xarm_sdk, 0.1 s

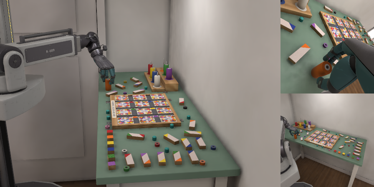R 380 389 53, 0 0 -100, 84 -55 0, 42, tips 15 19 122, 24 76 124, 7 76 123, -9 32 78, -18 32 70. Base. Camera 814 -1173 557, -16 93 -34, 99 17 0
arm.set_servo_cartesian([380.3, 389.3, 52.8, -179.9, 0.3, 56.8])
arm.set_gripper_position(381)
arm.move_thumb(14.8, 19.3, 122.5)
arm.move_index(24.0, 75.8, 123.5)
arm.move_middle(6.8, 76.2, 123.0)
arm.move_ring(-9.0, 31.7, 78.1)
arm.move_little(-18.4, 32.3, 69.9)
base.move(0.0, 0.0, 0.0)

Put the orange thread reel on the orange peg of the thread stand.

arm.set_servo_cartesian([380.5, 389.3, 52.2, -179.9, 0.3, 56.8])
arm.set_gripper_position(366)
arm.move_thumb(14.8, 21.8, 122.5)
arm.move_index(24.0, 71.2, 123.5)
arm.move_middle(6.3, 74.2, 123.0)
arm.move_ring(-9.0, 31.5, 77.2)
arm.move_little(-18.1, 32.6, 70.5)
base.move(-0.1, 0.0, 0.0)
